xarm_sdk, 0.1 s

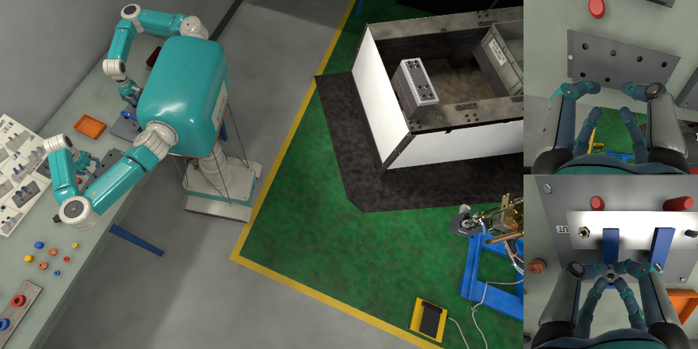R 326 -52 97, -1 0 -100, 84 54 -1, 17, tips 0 -15 122, 15 0 122, 0 15 122, -15 0 122. L 358 344 138, 1 -1 -100, 71 -71 1, 40, tips 0 26 123, 27 0 123, 0 -27 123, -27 0 123. Base. Camera -459 717 1298, 9 -39 -92, -98 -20 -1
right.set_servo_cartesian([326.5, -52.0, 97.4, -179.6, -0.4, 122.6])
right.set_gripper_position(114)
right.move_thumb(0.0, -15.2, 122.2)
right.move_index(15.0, 0.0, 122.1)
right.move_middle(0.0, 15.1, 121.9)
right.move_ring(-15.1, 0.0, 122.1)
left.set_servo_cartesian([357.8, 343.8, 137.6, 179.3, 0.3, 44.9])
left.set_gripper_position(267)
left.move_thumb(0.0, 26.4, 122.9)
left.move_index(26.7, 0.0, 122.9)
left.move_middle(0.0, -26.6, 123.3)
left.move_ring(-26.8, 0.0, 123.4)
base.move(0.0, 0.0, 0.0)

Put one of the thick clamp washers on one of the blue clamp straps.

right.set_servo_cartesian([326.8, -52.1, 92.4, -179.5, -0.4, 122.6])
right.set_gripper_position(14)
right.move_thumb(0.0, -9.0, 120.0)
right.move_index(5.5, 0.0, 117.9)
right.move_middle(0.0, 5.5, 117.7)
right.move_ring(-5.5, 0.0, 117.8)
left.set_servo_cartesian([357.8, 343.7, 137.7, 179.3, 0.3, 44.9])
left.set_gripper_position(269)
left.move_thumb(0.0, 26.3, 122.8)
left.move_index(26.1, 0.0, 123.3)
left.move_middle(0.0, -26.8, 123.4)
left.move_ring(-26.9, 0.0, 123.3)
